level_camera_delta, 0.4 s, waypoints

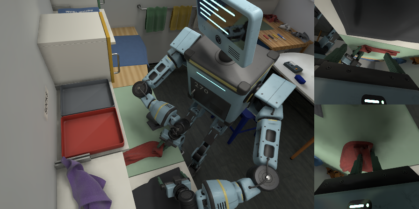R 121 989 535, -42 90 -13, 88 37 -30, 25. L 159 933 344, -20 67 72, -96 0 -27, 110. Base. Camera 1012, 7 75 66, 100 -10 0

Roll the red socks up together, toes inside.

R501501500500500500493 L501500501 B500500500
